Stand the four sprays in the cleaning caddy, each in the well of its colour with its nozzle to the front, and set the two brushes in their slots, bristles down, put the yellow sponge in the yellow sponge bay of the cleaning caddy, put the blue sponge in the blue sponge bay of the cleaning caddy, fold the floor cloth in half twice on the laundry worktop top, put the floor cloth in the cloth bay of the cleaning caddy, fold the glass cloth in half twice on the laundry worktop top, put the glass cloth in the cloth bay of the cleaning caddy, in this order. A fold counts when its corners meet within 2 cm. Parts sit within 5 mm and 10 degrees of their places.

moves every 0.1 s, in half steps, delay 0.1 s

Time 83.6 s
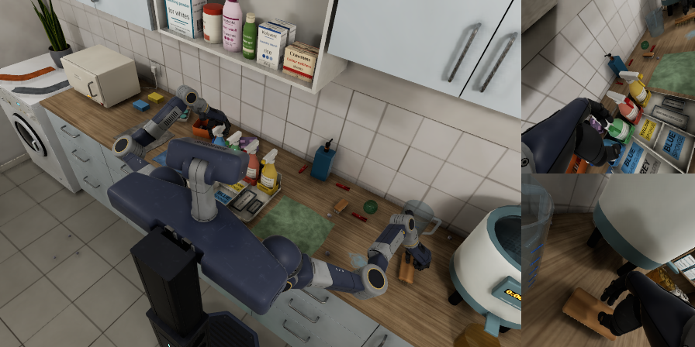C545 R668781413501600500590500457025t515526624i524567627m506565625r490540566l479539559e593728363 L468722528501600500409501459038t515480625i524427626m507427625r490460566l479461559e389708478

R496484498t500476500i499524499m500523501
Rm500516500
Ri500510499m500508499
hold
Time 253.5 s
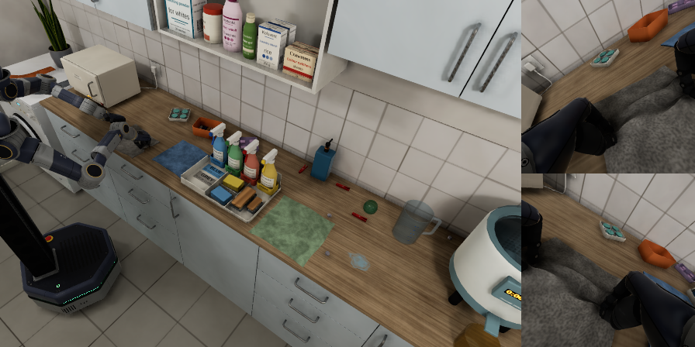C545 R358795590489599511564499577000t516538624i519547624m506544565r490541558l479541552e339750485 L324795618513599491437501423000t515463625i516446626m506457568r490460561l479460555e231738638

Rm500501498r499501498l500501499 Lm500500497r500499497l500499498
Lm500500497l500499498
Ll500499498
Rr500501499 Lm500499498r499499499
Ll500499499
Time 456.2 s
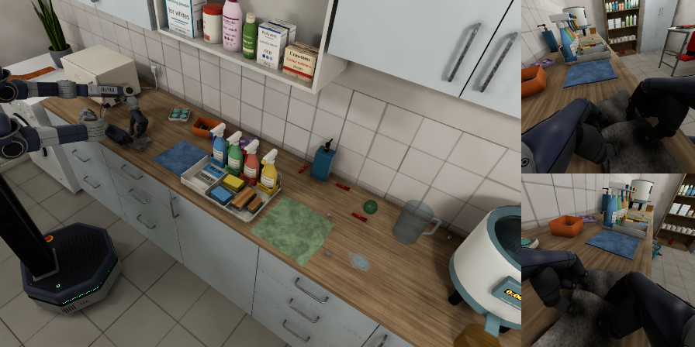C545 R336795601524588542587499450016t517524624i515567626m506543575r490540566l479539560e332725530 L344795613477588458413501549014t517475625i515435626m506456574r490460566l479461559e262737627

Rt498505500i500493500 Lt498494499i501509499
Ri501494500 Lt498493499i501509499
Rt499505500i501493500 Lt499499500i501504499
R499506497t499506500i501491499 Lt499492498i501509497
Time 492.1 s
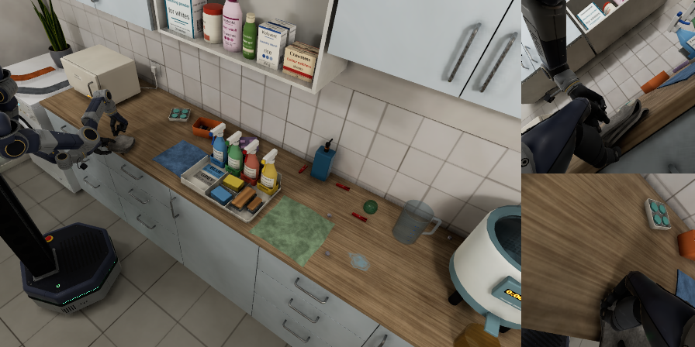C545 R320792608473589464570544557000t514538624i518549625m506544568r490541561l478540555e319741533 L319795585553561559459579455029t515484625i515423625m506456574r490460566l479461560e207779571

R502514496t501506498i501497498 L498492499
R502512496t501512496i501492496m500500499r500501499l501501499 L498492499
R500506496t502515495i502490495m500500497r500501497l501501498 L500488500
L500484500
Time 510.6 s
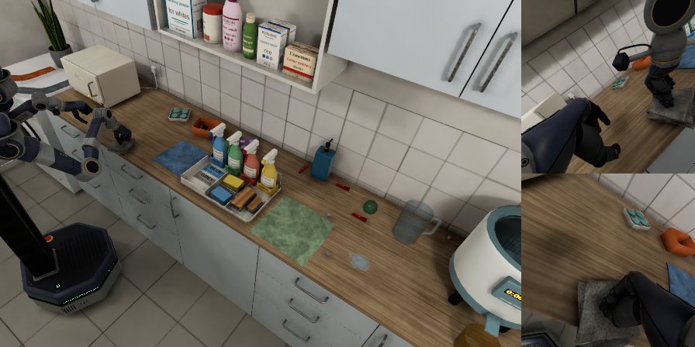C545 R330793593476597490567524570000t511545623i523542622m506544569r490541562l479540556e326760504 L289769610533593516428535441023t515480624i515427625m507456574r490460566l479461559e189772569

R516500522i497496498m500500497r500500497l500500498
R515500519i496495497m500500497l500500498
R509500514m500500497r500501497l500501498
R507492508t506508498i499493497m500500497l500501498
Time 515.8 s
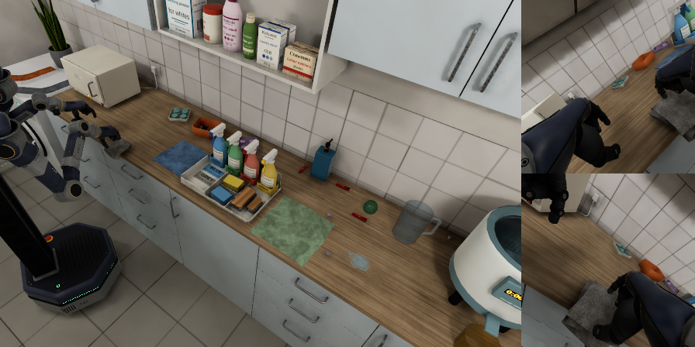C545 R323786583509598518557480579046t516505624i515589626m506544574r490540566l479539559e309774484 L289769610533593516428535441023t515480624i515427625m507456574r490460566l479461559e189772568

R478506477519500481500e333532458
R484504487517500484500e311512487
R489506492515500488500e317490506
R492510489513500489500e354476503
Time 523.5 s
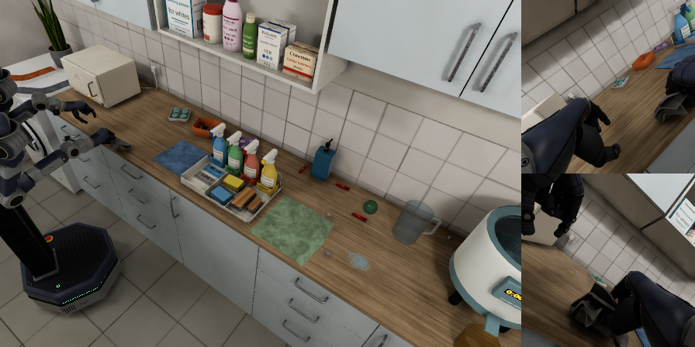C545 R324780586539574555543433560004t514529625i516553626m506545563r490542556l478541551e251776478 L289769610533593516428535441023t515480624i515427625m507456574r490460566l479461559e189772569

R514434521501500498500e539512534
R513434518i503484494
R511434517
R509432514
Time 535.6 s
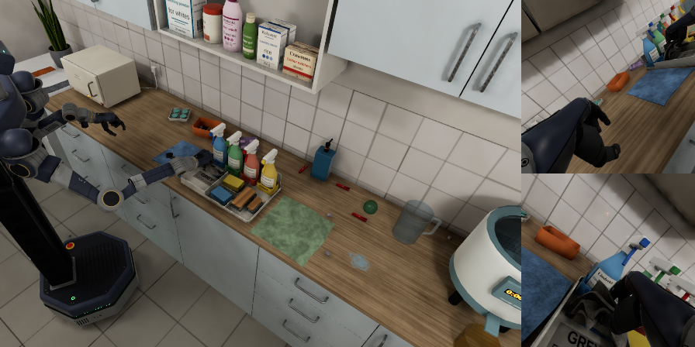C545 R451780543528588538552453572005t515529625i517552626m506545563r490543556l478542551e370747450 L334769586534593511421535450023t515480624i515427625m507456574r490460566l479461559e229772557

R478518473495500504500e492506473
R478514473496500503500e492504473
R481510476496500503500
R482508479496500503500
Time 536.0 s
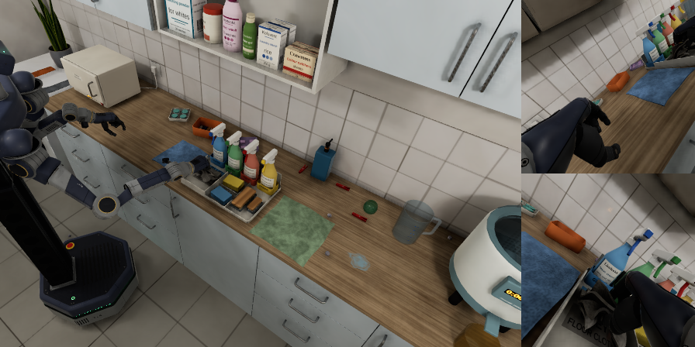C545 R447785537526590535553457573005t515529625i518552626m506545563r490543556l478542551e367749444 L334769586534593511421535450023t515480624i515427625m507456574r490460566l479461559e229772557

R489506487
hold
R498498499
hold
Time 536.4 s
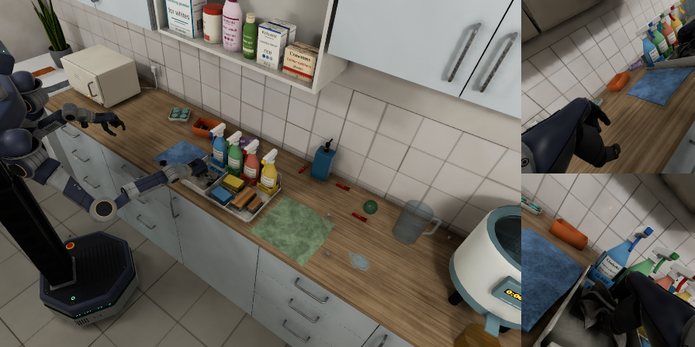C545 R445786534525591533553458574005t515528625i518552626m506545563r490543556l478542551e366750441 L334769586534593511421535450023t515480624i515427625m507456574r490460566l479461559e229772557

hold
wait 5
R499504502497500501500
R502510505496500503500
R503514508496500503500
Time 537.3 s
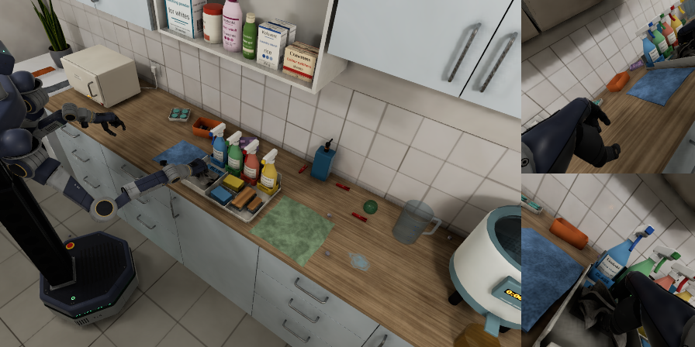C545 R445787534524591532554460574005t515528625i518552626m506545563r490543556l478542551e366750441 L334769586534593511421535450023t515480624i515427625m507456574r490460566l479461559e229772557

R503512506496500503500
R501506503
hold
R498500499
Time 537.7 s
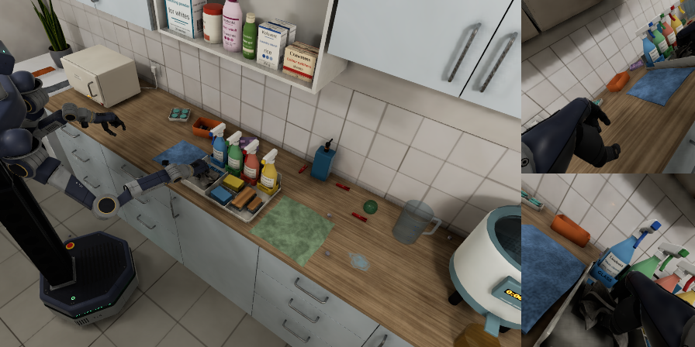C545 R446789535523592531554462575005t515528625i518552626m506545563r490543556l478542551e367749444 L334769586534593511421535450023t515480624i515427625m507456574r490460566l479461559e229772557

hold
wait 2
R494494495t501515496i501489496r500500501
R489490490t501505498i499503500m500499505l500500502
R489486487t500493499i498519500m500498508r500499505l501497505
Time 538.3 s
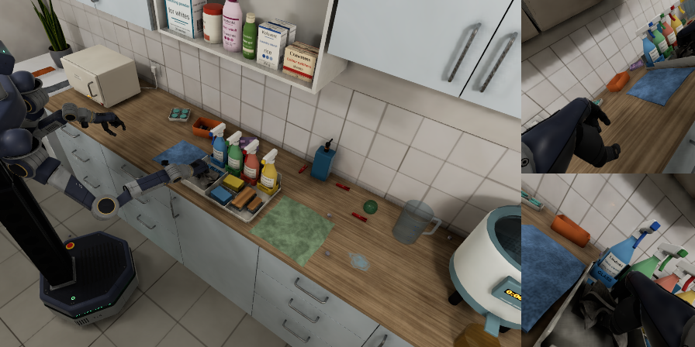C545 R445789535523592531554462575005t515528625i517552626m506545563r490543556l478542551e367749443 L334769586534593511421535450023t515480624i515427625m507456574r490460566l479461559e229772557

R489484487t501490499m500500507r500498505l501498505
R490484485t501488499i499522498m500501504l500499503
R489484487t500493500i499513499m500501503r500500502l500500502
R492478494t500498500i499506500r500500502l500500502
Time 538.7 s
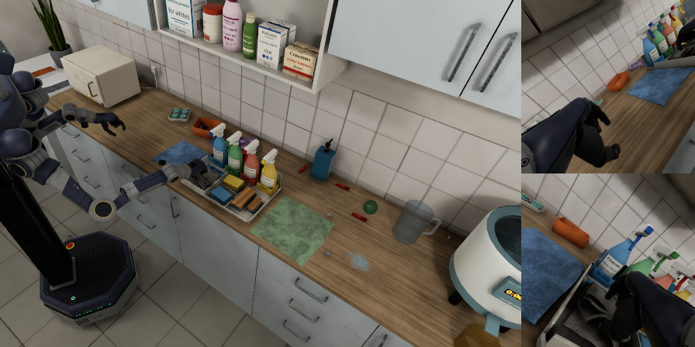C545 R443786532523592531554462575026t515518624i515574625m506544571r490541561l478539556e366750440 L334769586534593511421535450023t515480624i515427625m507456574r490460566l479461559e229772557

R496470500m500499503
R498460499r500500502l501500502
R496450495r500500502e511478488
R490446488e510476481
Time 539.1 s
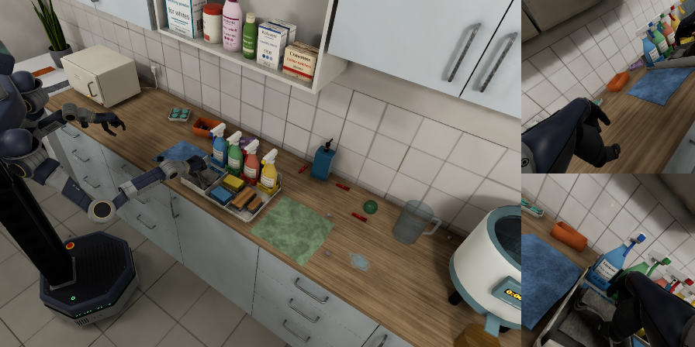C545 R443779531523592531554462575028t515517624i515577626m506543574r490541564l479539558e366748438 L334769586534593511421535450023t515480624i515427625m507456574r490460566l479461559e229772557

R488450485l500500501
R487462486r500499501
R491472491
R494484495r500499501
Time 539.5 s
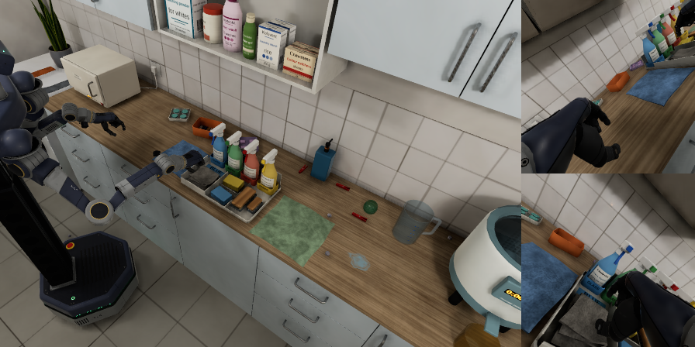C545 R440769529523592531554462575028t515517624i515577626m506543574r490541565l478539560e367744434 L334769586534593511421535450023t515480624i515427625m507456574r490460566l479461559e229772557

R496494498
hold
hold
hold
R507510508492500507500
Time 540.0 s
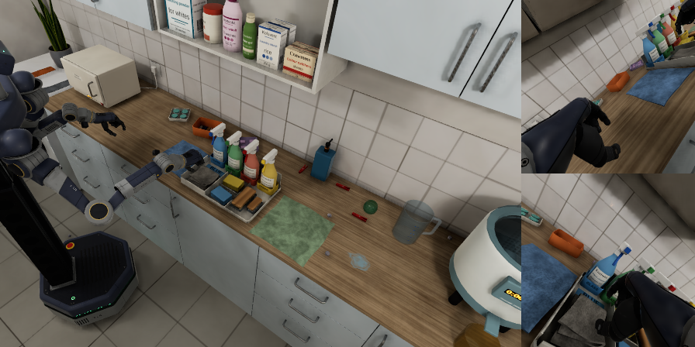C545 R440768528523592531554462575028t515517624i515577626m506543574r490540566l478539560e367744433 L334769586534593511421535450023t515480624i515427625m507456574r490460566l479461559e229772557

R518524518481500515500
R529538526469500520500
R535548532465500524500
R533548533465500524500
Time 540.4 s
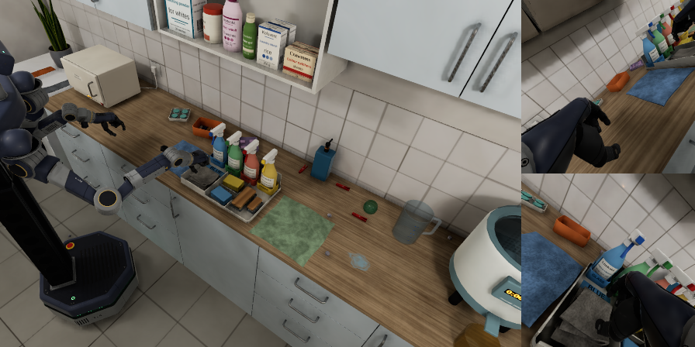C545 R445775532511598514558482580028t515517624i515577626m506543574r490540566l478539560e373737442 L334769586534593512421535450023t515480624i515427625m507456574r490460566l479461559e229772557

R526544527469502520500
R518536518480502512500
R509530509490500506500
R504526502
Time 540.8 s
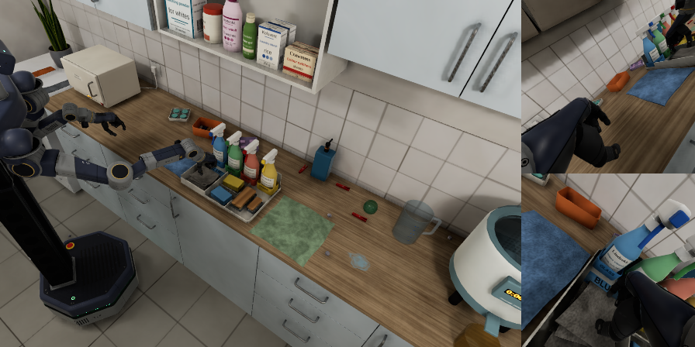C545 R450785537496600495559506581028t515517624i515577626m506543574r490540566l478539560e379728465 L334769586534593511421535450023t515480624i515427625m507456574r490460566l479461559e229772557

R502522501
R498516495
R494506490
R491500486
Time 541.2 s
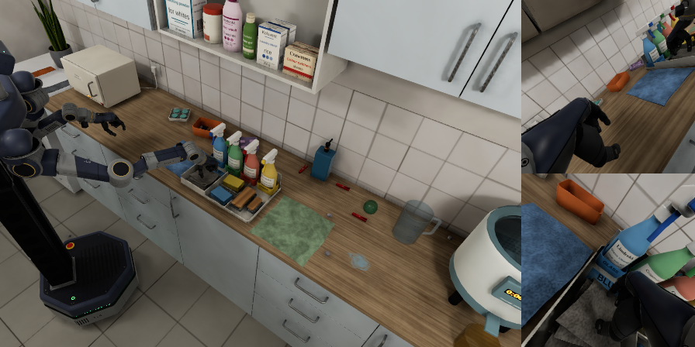C545 R450789537496600495559507581028t515517624i515577626m506543574r490540566l478539560e378729470 L334769586534593511421535450023t515480624i515427625m507456574r490460566l479461559e229772557

R490498484
R490498484
R490498484
hold
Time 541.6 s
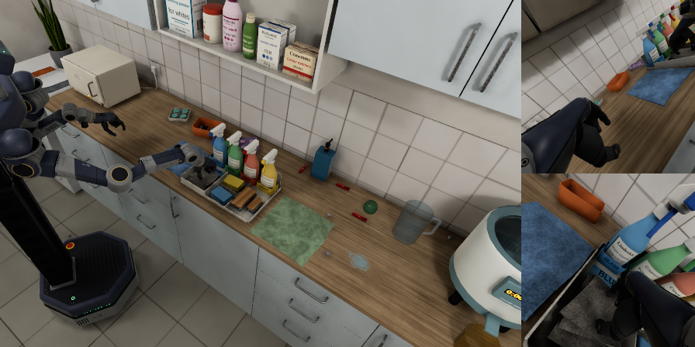C545 R449789534497600495559506581028t515517624i515577626m506543574r490540566l478539560e378731464 L334769586534593511421535450023t515480624i515427625m507456574r490460566l479461559e229772557

hold
hold
hold
R496482498t500505500i500494500e506486497
R498470499
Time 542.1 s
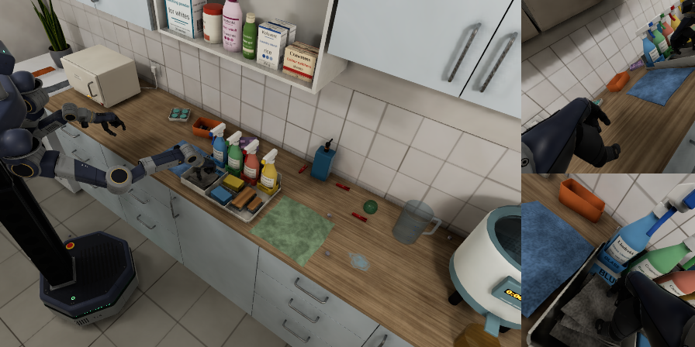C545 R448789533496600495559507581028t515517624i515577626m506543574r490540566l478539560e378731463 L334769586534593511421535450023t515480624i515427625m507456574r490460566l479461559e229772557

R503470508507502495500i500494500
R505476521515500490500t500504500i500494500
R507486526518500487500i500494500
R509494530519500485500t500503500i500494500
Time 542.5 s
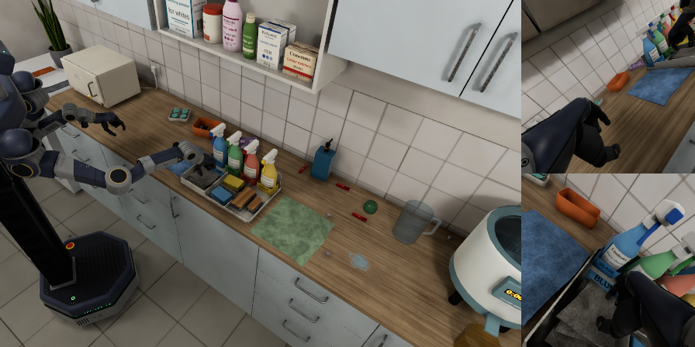C545 R449784535500600500559500581019t515522624i515570626m506543574r490540566l478539560e379730460 L334769586534593511421535450023t515480624i515427625m507456574r490460566l479461559e229772557

R511500531521500486500t500504500i501494500
R510500532522500484500t500504500i501494500
R508500531522500484500t500504500i501494500
R508500531522500484500t499504500i500494500
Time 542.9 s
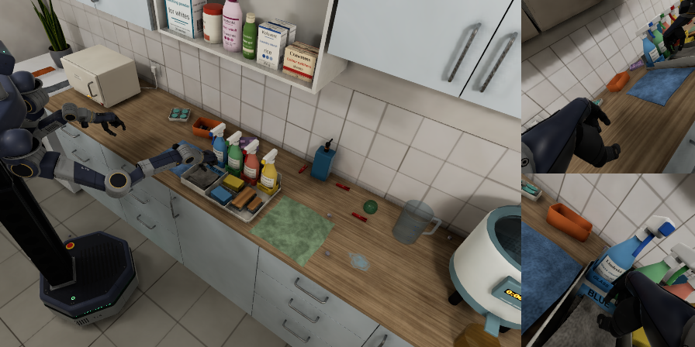C545 R453783543511598515558481579011t515526624i516563626m506543574r490540566l478539560e377735460 L334769586534593511421535450023t515480624i515427625m507456574r490460566l479461559e229772557

R509502530519500485500t499504500i500494500
R510506528515500488500t500504500i501494500
R509512523510500494500t500505500i501493499
R507520517504500497500t501505500
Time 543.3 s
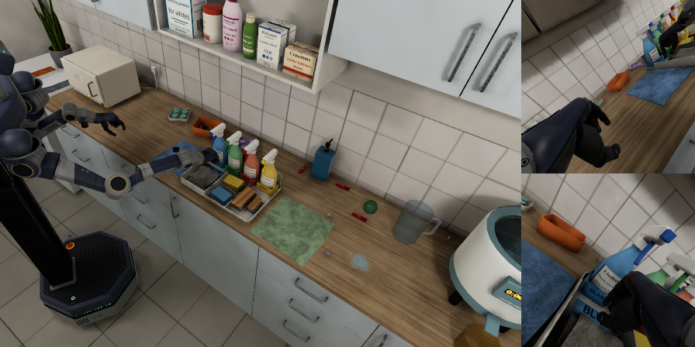C545 R456784550521593528555464576003t515531624i516556626m506543574r490540566l478539560e374740463 L334769586534593511421535450023t515480624i515427625m507456574r490460566l479461559e229772557

R504524509t500505500
R499526502501500498500t500505500
R496524498t500505500
R497520496t500505500
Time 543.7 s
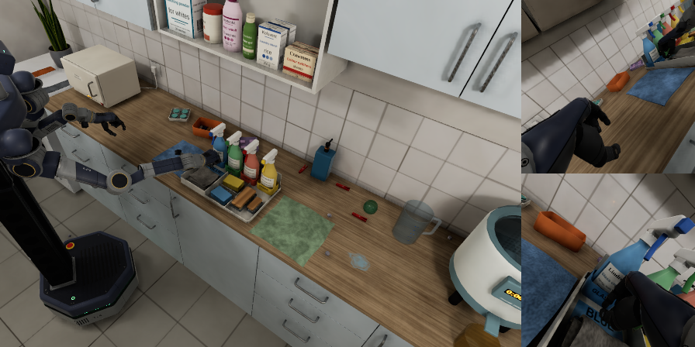C545 R457789553522593530554462575000t515537624i517551625m506543574r490540566l478539560e373742469 L334769586534593511421535450023t515480624i515427625m507456574r490460566l479461559e229772557

R493512492t500505500
R490502485t500504498i500496499
R488498480t501509497i502491497m500500497r500500498l501500498
R485496481t501513495i502486495r500500497l501500497
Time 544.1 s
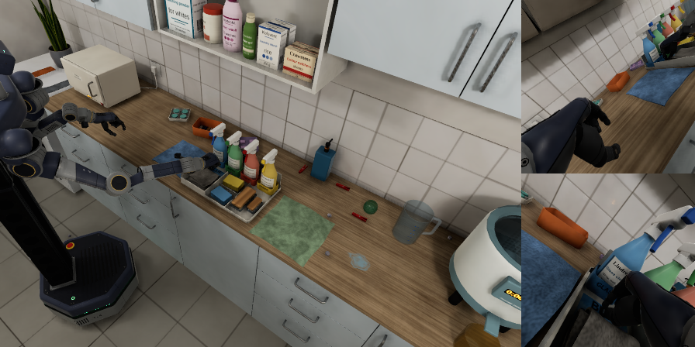C545 R456793551523593530554462575000t515540625i516552626m506543574r490540566l478539560e372744468 L334769586534593511421535450023t515480624i515427625m507456574r490460566l479461559e229772557

R486496484i502486495m500500497
R488494485m500500497r500500497l501500497e500500473
R488494485m500500497r500500497
R490494485t502514495i503487495m500500497l501500498
